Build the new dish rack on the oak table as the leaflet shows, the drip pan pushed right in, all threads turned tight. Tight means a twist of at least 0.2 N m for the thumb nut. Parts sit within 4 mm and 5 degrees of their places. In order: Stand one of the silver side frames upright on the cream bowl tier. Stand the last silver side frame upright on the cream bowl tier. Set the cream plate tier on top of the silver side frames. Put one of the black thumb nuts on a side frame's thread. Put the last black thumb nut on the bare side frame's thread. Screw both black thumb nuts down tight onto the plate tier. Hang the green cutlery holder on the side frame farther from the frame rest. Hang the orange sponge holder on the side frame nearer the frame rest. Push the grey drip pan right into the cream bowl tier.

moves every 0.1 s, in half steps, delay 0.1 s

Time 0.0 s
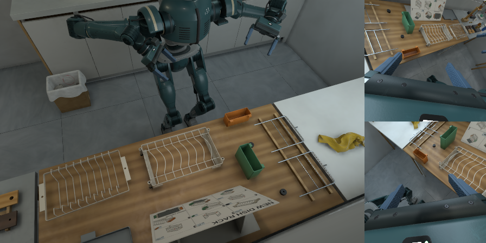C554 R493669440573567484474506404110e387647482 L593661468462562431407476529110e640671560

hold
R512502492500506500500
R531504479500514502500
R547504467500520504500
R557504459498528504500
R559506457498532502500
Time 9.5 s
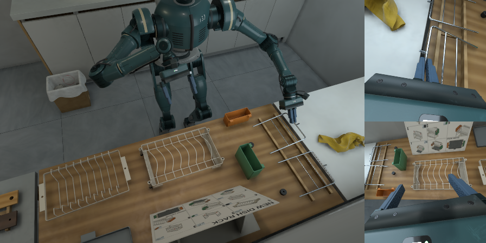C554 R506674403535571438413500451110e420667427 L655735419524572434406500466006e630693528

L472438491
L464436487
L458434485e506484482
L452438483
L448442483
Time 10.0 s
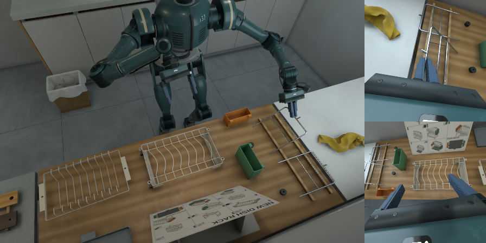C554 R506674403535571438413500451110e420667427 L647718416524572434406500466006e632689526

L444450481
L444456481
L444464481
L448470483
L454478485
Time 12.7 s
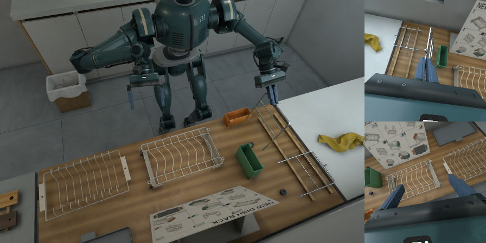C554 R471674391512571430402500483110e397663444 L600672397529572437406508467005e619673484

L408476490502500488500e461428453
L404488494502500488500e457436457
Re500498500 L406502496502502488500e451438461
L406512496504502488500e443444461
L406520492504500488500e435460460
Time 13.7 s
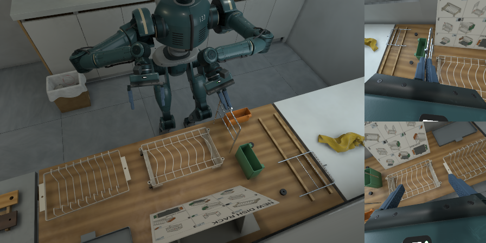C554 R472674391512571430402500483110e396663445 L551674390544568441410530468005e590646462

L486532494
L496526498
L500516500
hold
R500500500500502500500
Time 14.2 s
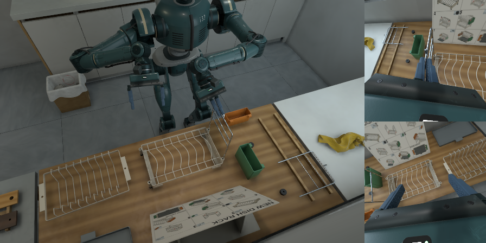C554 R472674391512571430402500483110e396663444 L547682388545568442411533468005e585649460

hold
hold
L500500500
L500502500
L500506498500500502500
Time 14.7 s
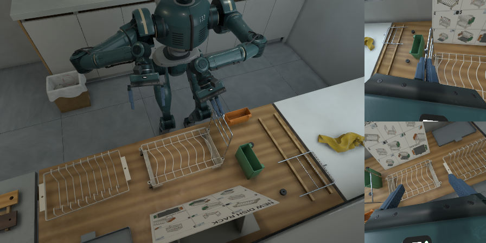C554 R472674391512571430401500483110e397663444 L547682388545568442411533468005e585649460

L498510498
L498510500500500502500
L500510500
L502510500
L500512500
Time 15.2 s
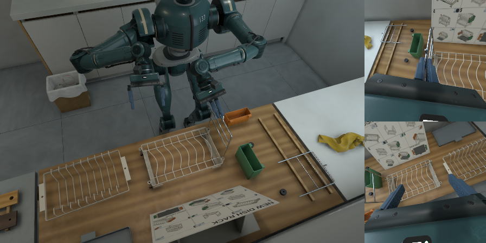C554 R472674391512571430401500483110e397663444 L547685388544568442410531468005e585651460

L498512500
L498510500
L500510500
L500510500
L500510500
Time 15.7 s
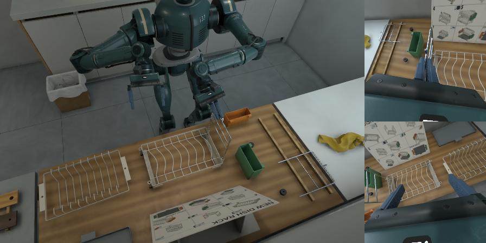C554 R472674391512571430401500483110e397663444 L547688388544568442410531468005e585652460

L500510500
L500510502
L500510502
L500510500
L500510500
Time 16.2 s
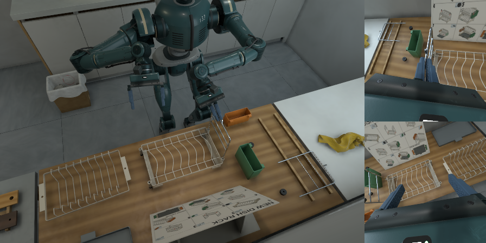C554 R472674391512571430401500483110e397663444 L547691388544568442410531468005e585654460

L500510500
L500510500
L500510500
L498510500
L498510500
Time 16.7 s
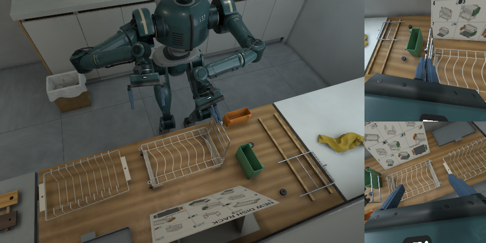C554 R472674391512571430401500483110e397663444 L547694388544568442410531468005e585655460

L498510500500500498500
L498508500
L500504500
hold
hold
L500500500
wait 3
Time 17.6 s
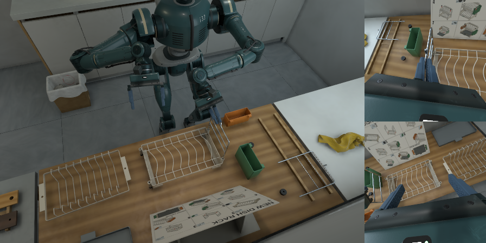C554 R472674391512571430401500483110e397663444 L546695388545568442411532468005e585656459

L500500500500500500521
hold
hold
hold
hold
hold
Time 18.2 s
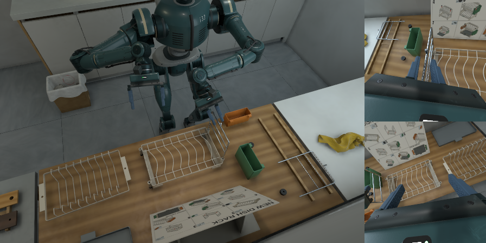C554 R472674391512571430401500483110e397663444 L546695388545568442411532468026e585656459

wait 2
L492490512
L485478522
L483468530e498472500
L489464534500500502500e506456504
L513468534500498504500
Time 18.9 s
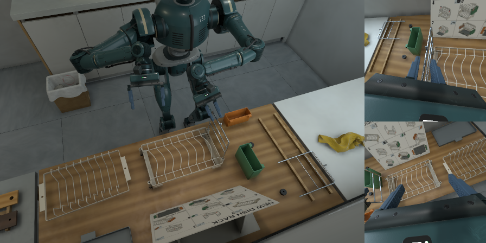C554 R472674391512571430401500483110e397663444 L544691392545568442411532469026e584653459

L541476531500496504500
L571490528500496504500
R500500500 L589502526498498506500
L599514527498498506500
L601522525498496506500
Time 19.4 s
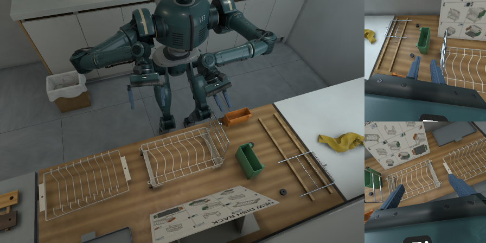C554 R472674391512571430401500483110e397663444 L557686400543569442410528466026e599649466

L597532522498496506500
L595538522498496504500
L595542524500496504500
L593544524498496506500
L591548524498496506500
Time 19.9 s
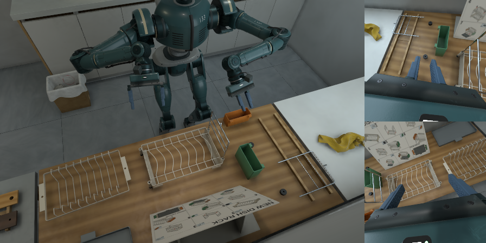C554 R472674391512571430401500483110e397663444 L583695407542570442410523463026e621655483

L591550524498498504500e548514573
L591548524498498504500
L587546524498496506500
L575540522
L562530518498498502500
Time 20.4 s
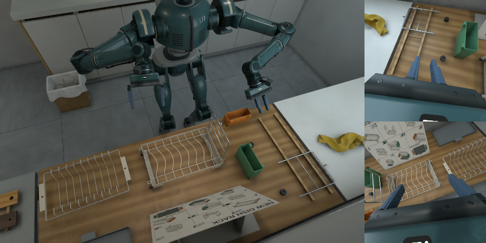C554 R472674391512571430401500483110e397664444 L608708414540570441410518460026e633660503

L536516509
hold
hold
L498500500
B501500499
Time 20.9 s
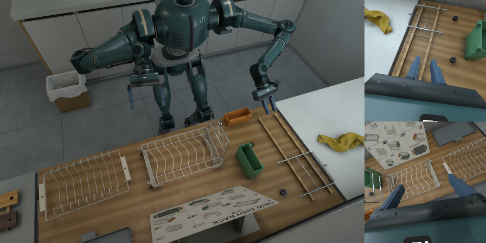C554 R472674391512571430401500483110e397664444 L617712416540570441410516459026e636662510

B509498493
B523494482
B537490470
B547487462
B552486459
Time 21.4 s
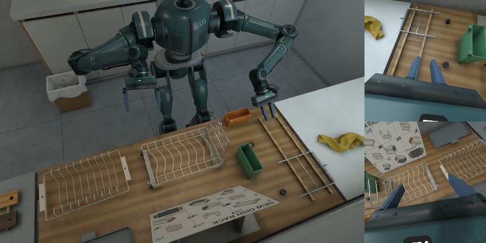C554 R464674382507571429401500490110e392664438 L610712398536570439408516465026e635662484

B549486462
B539489469
B525493480
B509498491
hold
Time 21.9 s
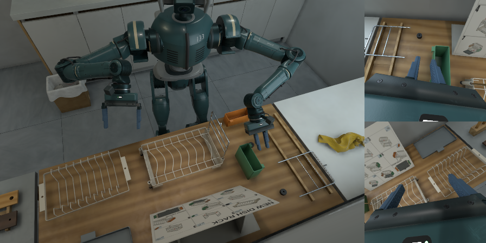C554 R449674365500571429400500501110e385664431 L596712365529570435405517475026e631662454

hold
hold
hold
hold
hold
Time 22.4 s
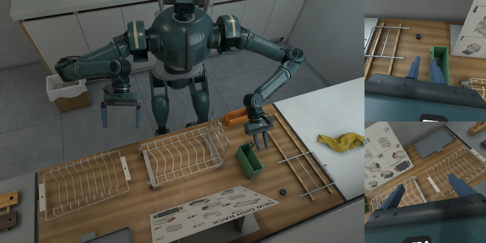C554 R449674366499571429400500501110e384664432 L596712366529570435405517475026e631662454

L524506505
L550512509500500502500
L572516516
L582518516500498502500
L590520516500496504500
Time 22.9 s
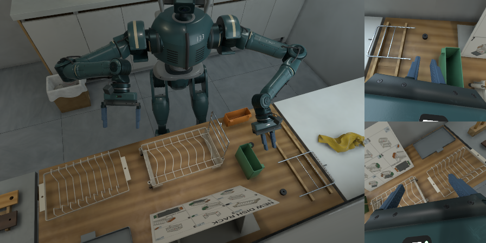C554 R449674366499571429400500501110e384664431 L607715368529570435404516475026e635663461

L592522518498498506500
L592522516498498506500
L592522514498496506500
L592524510498494508500e507492532
L592526508498496508500
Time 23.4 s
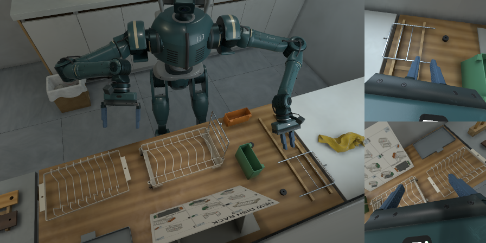C554 R449674366499571429400500501110e384664432 L634722372527571435405509471026e639662477

L590526506498496508500
L590530506500496508500
L590530502500496506500
L588532502498496504500
L582532502498498504500
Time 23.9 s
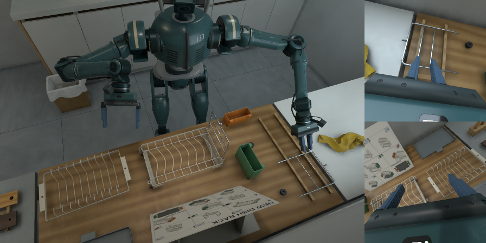C554 R449674366499571429400500501110e384664432 L659729374524572435405502468026e640663479

L574530502
L560524500500498502500
L542518497
L522508499
hold
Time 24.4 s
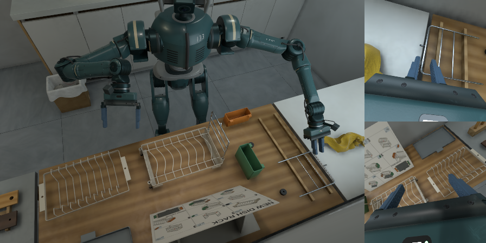C554 R449674366499571429400500501110e384664432 L673735374523572435406500467026e639666475

L500500500
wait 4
L500502502
hold
hold
hold
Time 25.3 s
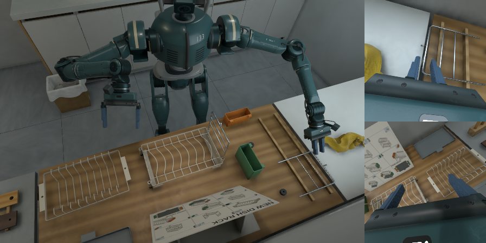C554 R449674366499571429400500501110e384664432 L673735374524572435406501467026e639666475

L502508492500500502500
L504518482
L507524476
L507526474498500500500
L509526476
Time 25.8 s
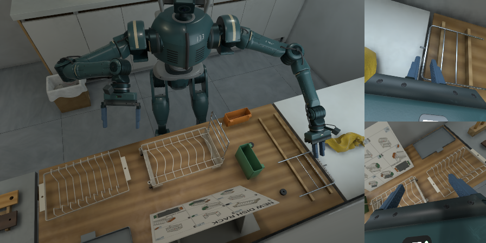C554 R449674366499571429400500501110e384664432 L674739370523572434406500467026e637668470

L509526478
L507522480
L504516484
hold
L502502498
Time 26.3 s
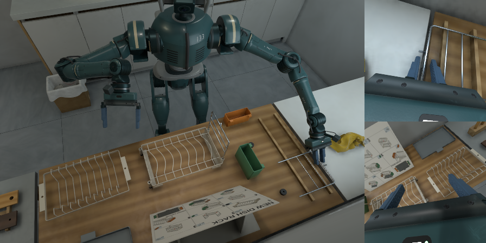C554 R449674366499571429400500501110e384664432 L676745365523572434406499467026e633674463

hold
hold
hold
L500500500500500500497
hold
hold
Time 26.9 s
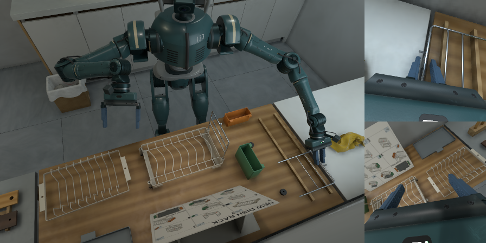C554 R449674366499571429400500501110e384664432 L676745365523572434406499467023e633675462

L500500500500500500497
hold
L500500500500500500497
hold
L500500500500500500497
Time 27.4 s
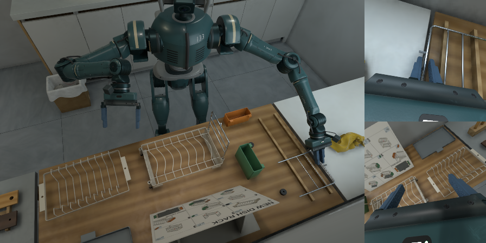C554 R449674366499571429400500501110e384664432 L676745365523572434406499467017e633675462

hold
L500500500500500500497
hold
L500500500500500500497
hold
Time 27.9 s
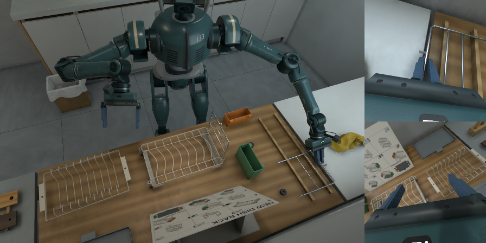C554 R449674366499571429400500501110e384664432 L676745365523572434406499467006e633675462

L500500500500500500497
hold
hold
L500500500500500500507
hold
hold
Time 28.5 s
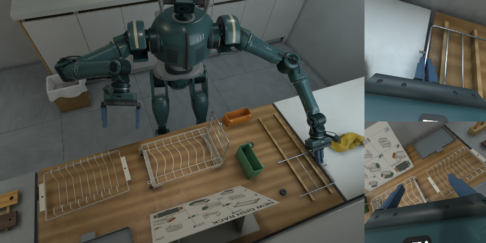C554 R449674366499571429400500501110e384664432 L676745365523572434406499466005e633675462

hold
hold
L496488500
L494474498
L492460498e510468510
L490454498500500500507
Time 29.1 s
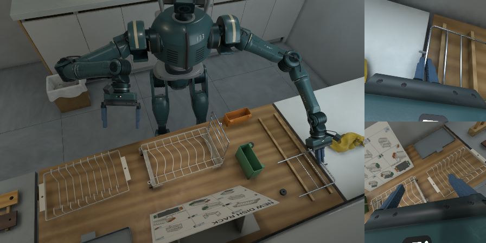C554 R449674366499571429400500501110e384664432 L675741365523572434406499466006e634673463

L488450496
L484448494
L478442491
L472438491
L464434487
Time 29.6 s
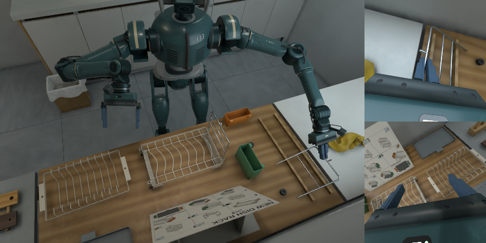C554 R449674366499571429400500501110e384664431 L670725363523572434406500466006e637663467

L458434485
L452438483
L448444483
L444450481
L443456479
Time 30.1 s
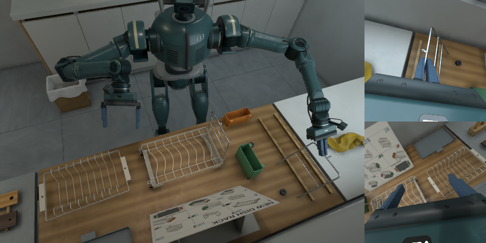C554 R449674366499571429400500501110e384664431 L657710358523572434406499466006e637658468

L445462479e492480484
L446470481e494484484
L454478485e494490484
L466486489
L482492494
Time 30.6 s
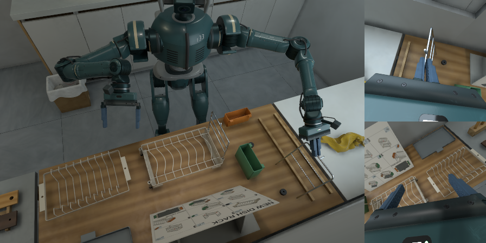C554 R449674366499571429400500501110e384664431 L645703354523572434406499466006e636655465

hold
hold
L500500500
L500500500500500500490
hold
hold
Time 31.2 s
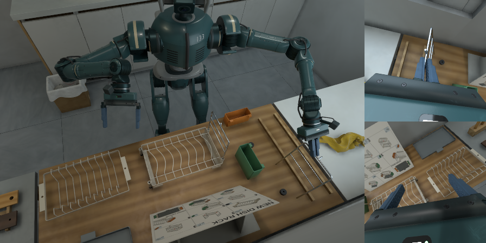C554 R449674366499571429400500501110e384664431 L643702353523572434406499467005e636655464

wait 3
L498482500
L494462498
L484442496500500498500
L472432495502502496500
L456424493502502496500
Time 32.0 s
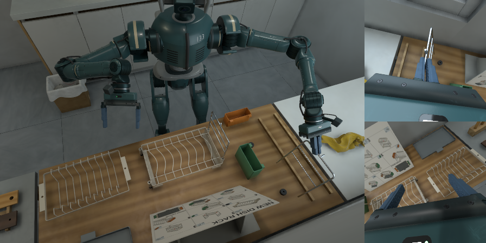C554 R449674366499571429400500501110e384664431 L641693353523572435406500467005e635652463

L442418491500502496500
L436418488500502496500
L432422488500502496500
L428426488500502496500e477460467
L424428488500502496500
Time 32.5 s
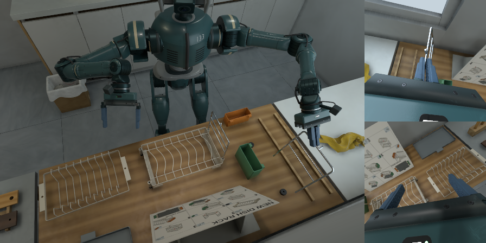C554 R449674366499571429400500501110e384664431 L626674350524572435405504469005e632646457

L422430490500504496500
L420434490500504496500
L418438490500502496500
L414444490502502494500
L410448490502504494500
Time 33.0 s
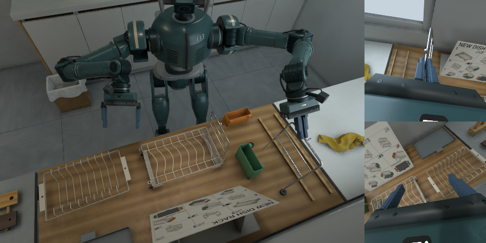C554 R449674366499571429400500501110e384664431 L603654347526572436405509471005e621633445

L406454490500504494500e447460463
L406460490500504494500e443460465
L404468492500504494500
L400480493500504492500
L398490495500504492500
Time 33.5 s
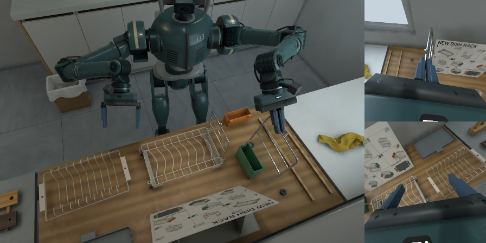C554 R449674366499571429400500501110e385664431 L577644345528571436404515475005e605624435

L400502499502504492500
L402516501502506492500
L408534504502506490500
L416550508502506490500
L426564514500506492500
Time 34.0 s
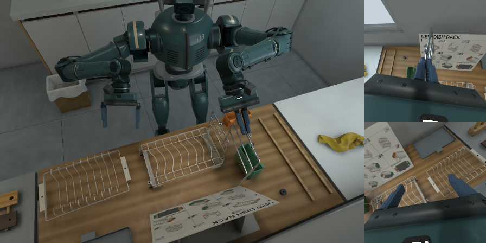C554 R449674366499571429400500501110e385664431 L553647344531571436405522479005e591622428

L438576518500504492500
L451584523502504492500e474520481
L463586523502504494500e482522484
L473578521502504496500e488522486
L481564520502502496500
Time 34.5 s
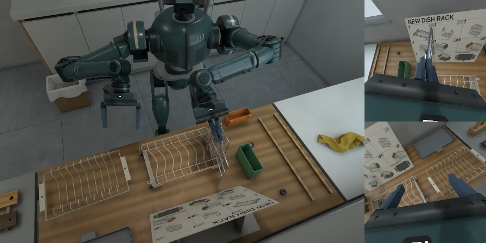C554 R448674366499571429400500501110e384664431 L537667349533569436406530483005e583627422

L492534512
hold
hold
L500498500
hold
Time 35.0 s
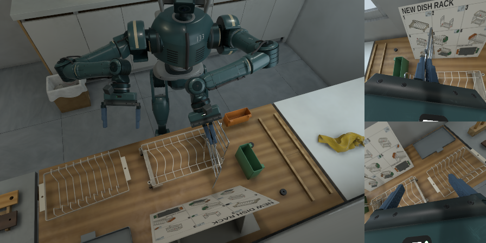C554 R449674366499571429400500501110e384664432 L535676352534569436406532484005e582630420

hold
L500498500
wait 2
L500498500 B499499500
B499497501
B498494502
B498490503
B497486503
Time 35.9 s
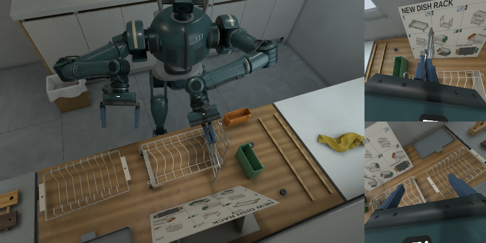C554 R447674366499571429400500501110e383664431 L533676352534569436406532484005e581630421

B496483504
B495480505
B494477506
B493474507
B493471508
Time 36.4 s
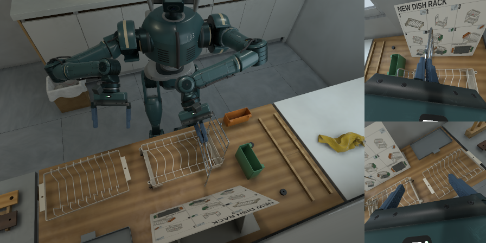C554 R439674366501571429400500499110e374664430 L525676354535569437407532482005e572630423

B493469508
B492467509
B492465509
B491464509
B491463510
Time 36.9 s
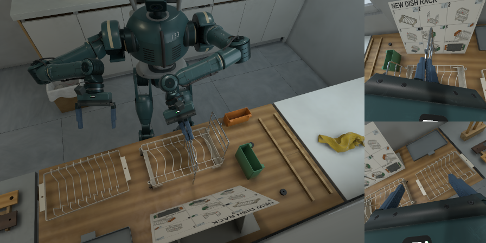C554 R425674365503571429400500496110e359664427 L512676356537569438407532479005e557630427

B491462510
B491461510
B491461510
B491461510
B491461510
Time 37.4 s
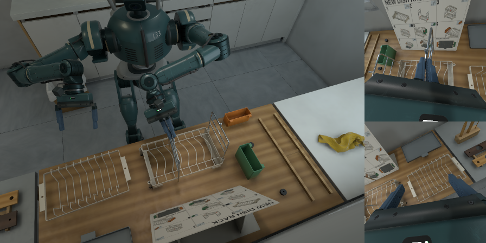C554 R408674364506571429400500492110e340664423 L495676357540569439408532476005e538630430

B491462510
B491463510
B491465509
B492466509
B493468508
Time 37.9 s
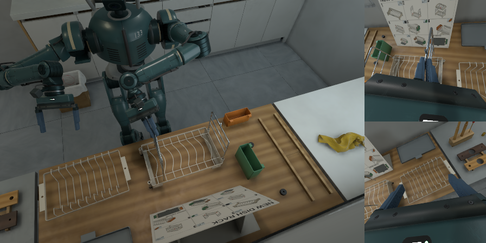C554 R391674362509571430401500488110e319664418 L478676359542569441409532472005e516630433

B493470508
B493473507
B494476507
B495478506
B495481505
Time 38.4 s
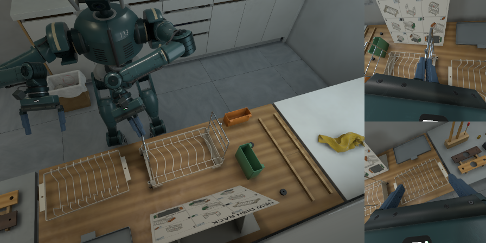C554 R381674360510571430401500485110e308664415 L468676359544569442410532470005e505630434

B496484504
B497488503
B498491502
B499495501
hold
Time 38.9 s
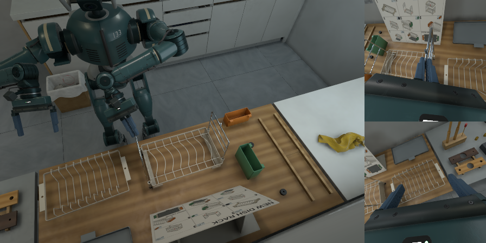C554 R375674359511571430401500484110e301664412 L462676359544569443410532469005e498630435

hold
hold
hold
hold
L502502502
L506506502
